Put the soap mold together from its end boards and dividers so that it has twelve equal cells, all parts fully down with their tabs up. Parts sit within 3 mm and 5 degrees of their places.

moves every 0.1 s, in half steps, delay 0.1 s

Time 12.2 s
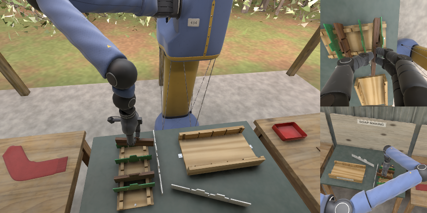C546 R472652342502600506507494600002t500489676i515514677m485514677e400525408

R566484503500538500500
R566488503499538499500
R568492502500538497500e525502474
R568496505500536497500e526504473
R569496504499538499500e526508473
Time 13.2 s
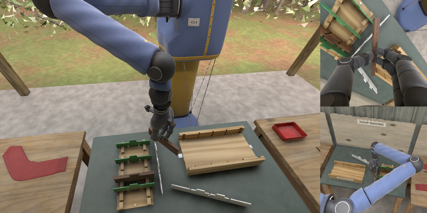C546 R506648342507600502569494572002t500489676i515514677m485514677e415526394

R569496504499538499500
R569498504499538499500
R569498504497538497500
R568502505499538499500e539508472
R566504503497538500500
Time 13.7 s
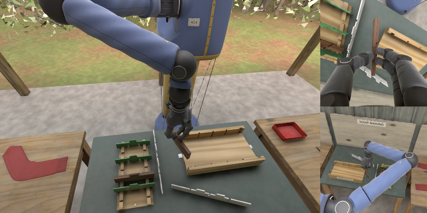C546 R524648343508600499589493544002t500489676i515514677m485514677e425528386

R565508502497536500500
R552518503499530499500
R534528504499524499500
R517530503499514499500
R506526503
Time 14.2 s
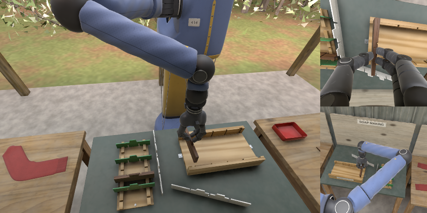C546 R538653343507600495598494516002t500489676i515514677m485514677e436531379

R500514503
hold
R503496503
hold
hold
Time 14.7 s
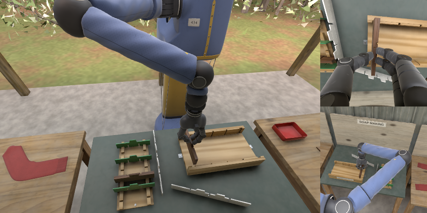C546 R538657343508600495599493514002t500489676i515514677m485514677e436534379

hold
hold
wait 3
R500498500499500499500
R497502500499502496500
R496504501e487504507
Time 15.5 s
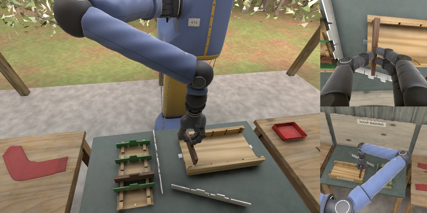C546 R538657343508599494599492514002t500489676i515514677m485514677e436534379

R500504503
R503504503
R503508503
R501508504
R500506506
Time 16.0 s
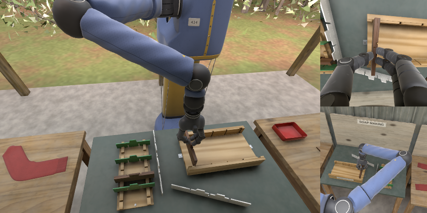C546 R538659342510599494599491514002t500489676i515514677m485514677e435535379

R500504506
R500504506
R503506503503500500500t500516492m500485494
R504506499507500502500
R504506496507500502500
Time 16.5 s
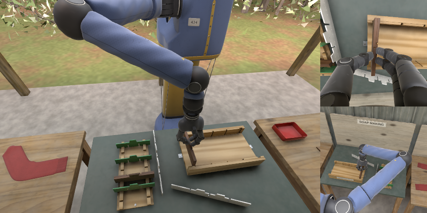C546 R537662343510599495599491514002t500489676i515514677m485514677e435536379

R502506496506500500500
R501508499506500500500
R501508499
R503508500
R503508503
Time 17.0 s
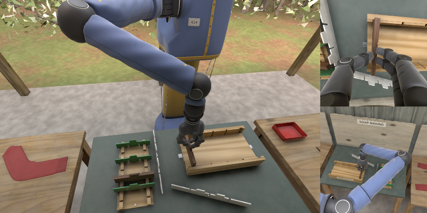C546 R538665342509600501599491513002t500489676i515514677m485514677e437538378

R503508503
R501508501
R501508501
R501510501
R503508503
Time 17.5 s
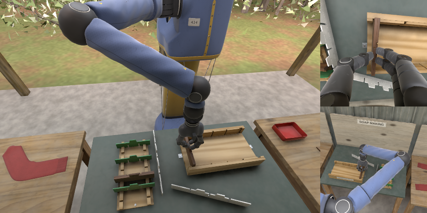C546 R538668342509600501599491513002t500489676i515514677m485514677e437540377

R503508503
R503508503
R501510501
R501508501
R501508501
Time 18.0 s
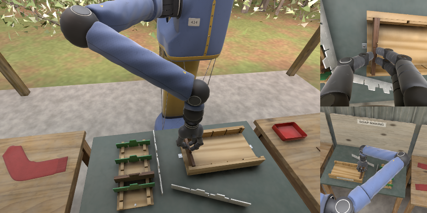C546 R538671342509600500599491513002t500489676i515514677m485514677e438542377

R503508503e506502497
R501508504e509504497
R501504501
hold
hold
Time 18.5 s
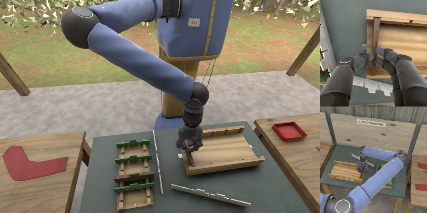C546 R538673342509600500599491513002t500489676i515514677m485514677e439543376

hold
Rt500515493i500487495m500487494
R503496503t500507497i500494498m500494498
Rt500499500i500501500m500501500
R503494503t500498500i500502500m500502500
R500480503t500498500i500503500m500503500
R499464501t500497500i500504500m500504500
R493450498501508501500t500488500i500509500m500509500
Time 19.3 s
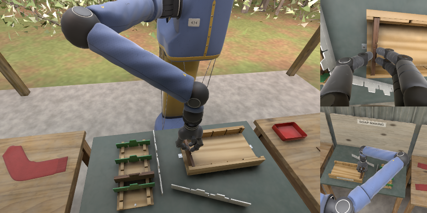C546 R538672342509600500599491513008t500486676i515516677m485516678e438542377

R486446494501518501500i500507500m500507500
R469456485501528501500
R453474479501534501500t500496500e473490518
R444486473501538501500
R444490473500538503500
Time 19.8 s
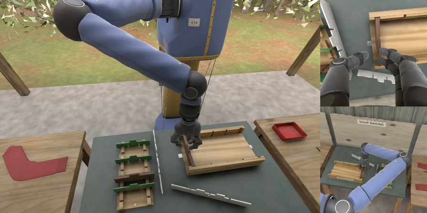C546 R531662339508600500600492495027t500475676i515524678m485524678e432537380

R443494474500538503500
R446494474500538503500
R446496474501538501500
R446496474501538501500e471506519
R443498474500538503500e477506516
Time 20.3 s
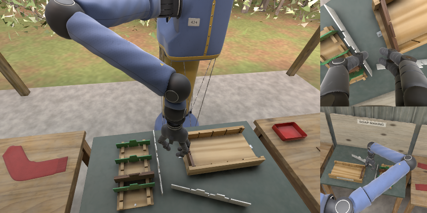C546 R516661331507600498592493461029t500473676i515524678m485524678e424538385

R443498474500538503500e477508516
R444496473499538501500e475508518
R444496473499538501500e475510518
R444496473499538501500e481508515
R444498476500538500500e481508515
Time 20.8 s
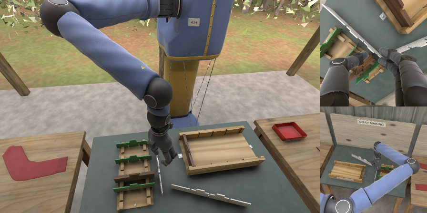C546 R500661323505600497573494432029t500473676i515524678m485524678e417539390

R443498474500538500500
R444496473499538501500
R444500473499538501500
R446500474499538501500
R444502476499538501500
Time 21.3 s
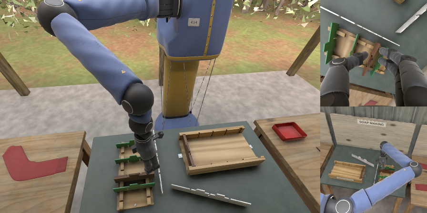C546 R485661316504600495546494411029t500473676i515524678m485524678e412541394

R447506476499536501500e487510509
R455514479497532500500e496512504
R467522485497528500500
R483526494
R496522498500506500500
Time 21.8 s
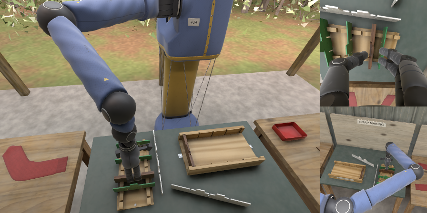C546 R473664310502600494519493402029t500473676i515524678m485524678e409544397

hold
hold
R503496503
hold
hold
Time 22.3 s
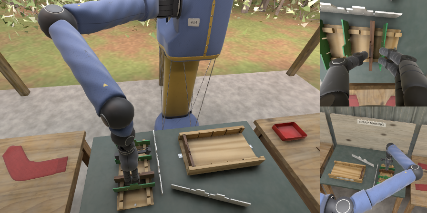C546 R471668309502600494514494401029t500473676i515524678m485524678e409546396

hold
R501504504499500501500t500505500i500496500m500496500
R503512506
R501522507500498503500t500505500m500496500
R501528504500498503500t500505500i500496500m500496500
R503526503499500501500t500504500m500496500
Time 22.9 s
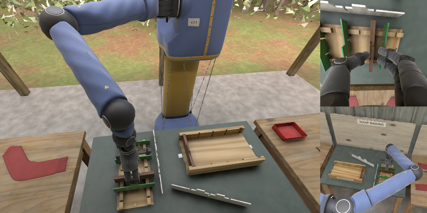C546 R471671310501600493515493401020t500478676i515521678m485521678e409547396

R503518503t500504500i500496500m500496500
Rt500504500i500496500m500496500
Rt500504500i500496500m500496500
Rt500504500i500496500m500496500
Rt500504500i500496500m500496500
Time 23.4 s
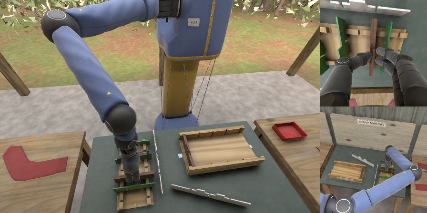C546 R471676310500600493515493401009t500484676i515516678m485516678e410550396

R501498501t500499500i500496500m500501500
R501494501t500506497i500496498m500496498
R501478501t500514494i500492496m500490496e501490499
R501454501t500520490i500488494m500486494e499478501
R501428501t500518491e494468505
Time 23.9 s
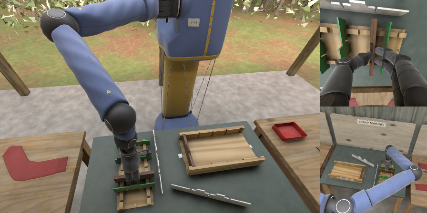C546 R471673310501600493515493401003t500487676i515513677m485513677e410549396

R504410504500498500500i500487495
R521406508500488503500t500517492
R543410514500478503500e513456493
R574430521501472501500e530442480
R594454530501470501500e538454473
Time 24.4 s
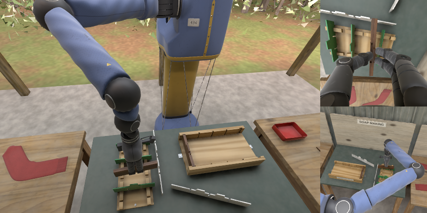C546 R477652311501600492525492403003t500488676i515513677m485513677e409538397

R605476533501470501500e546472465
R608492536501470501500e549492462
R608496533500470500500e548498463
R609496535500470500500e552498462
R608496536500470500500e555498462
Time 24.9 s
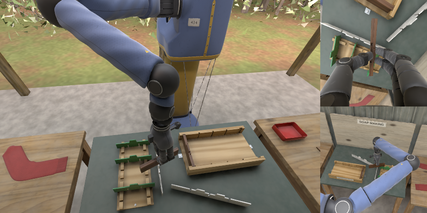C546 R502648318501600492548493412003t500488676i515513677m485513677e420530389

R608496536500470500500e558498462
R608496536500470500500e565498461
R608498533500470500500e568500461
R609496535500470500500e569500463
R608496536500470500500e569498465
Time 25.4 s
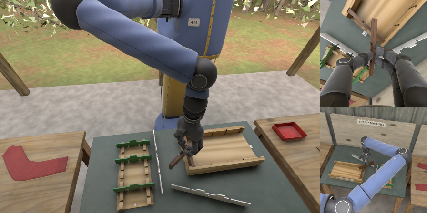C546 R532648328503600493571493430003t500488676i515513677m485513677e437528379

R606496534500470500500e573496467
R608496533500470500500
R608496533499470499500
R609496535497470500500e583502471
R606496534497470500500e586496474
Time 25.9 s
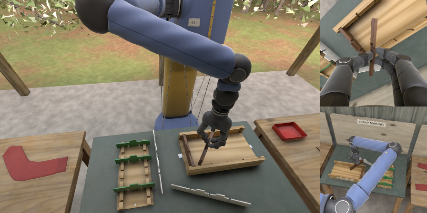C546 R560648336504600493588493452003t500488676i515513677m485513677e457527370

R609496535500470500500e590498476
R608498533500470500500e590502479
R609498535499470499500e593506482
R608496536499470499500e591502486
R606498534499470499500e594504489
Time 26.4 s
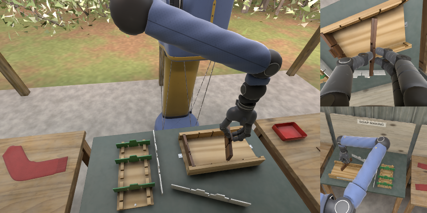C546 R589648345506600493597493478003t500488676i515513677m485513677e482526364

R608498533499470499500e595500493
R606500534499470499500i500486494
R605504533499472499500
R599510533500472500500
R576520525500478500500
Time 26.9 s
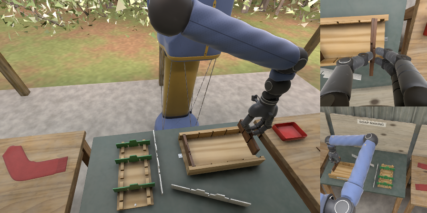C546 R616649353507600494600493504002t500488676i515513677m485513677e507526363

R548528516499484499500e548518501
R521532508
R506526503499498499500
R500514503
hold
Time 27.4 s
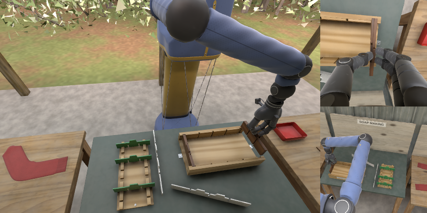C546 R625657355508600495599493514002t500488676i515513677m485513677e518530363

hold
R503498503
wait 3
R500498503
hold
hold
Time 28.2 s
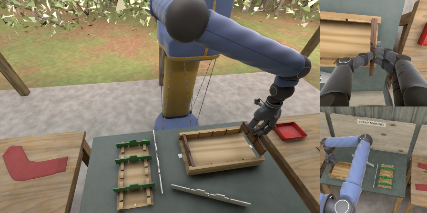C546 R625657356508600495599493514002t500488676i515513677m485513677e518531363

R501498501
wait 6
R503498503499500501500
R506502503496500501500
R507504504494500500500
R504504504
R501504504
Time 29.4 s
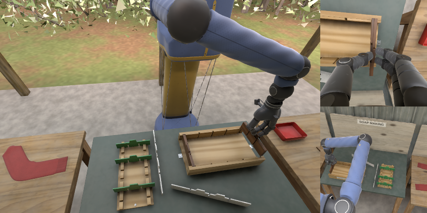C546 R625658356508599493599493514002t500488676i515513677m485513677e519531363

R501508501
R501508501
R501506504
R501504507
R501506507
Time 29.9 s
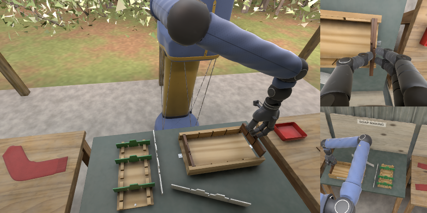C546 R625660356508599492599493514002t500488676i515513677m485513677e519533363

R501506504503500500500
R501506499506500500500
R502508496508500500500
R503508497507500502500
R503508497504500502500
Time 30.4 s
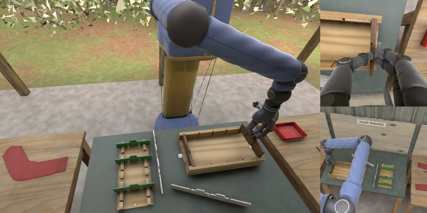C546 R625662356508600496599493514002t500488676i515513677m485513677e519535363

R503508500504500502500
R501510501
R503508500
R501508501
R501510501
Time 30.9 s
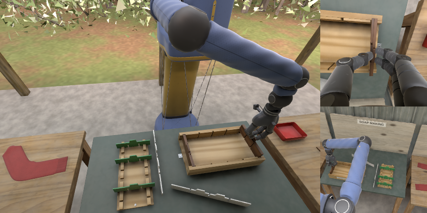C546 R626665355507600499599493514002t500488676i515513677m485513677e520538363

R501510501
R501510501
R500510503
R501510504
R503508503
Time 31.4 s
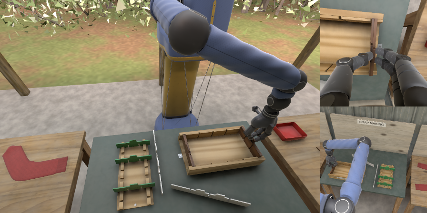C546 R626669355507600499599493514002t500488676i515513677m485513677e521540362

R503508503e506504500
R501508501
R501508501t500516493i500485494
R500510503
R500510503
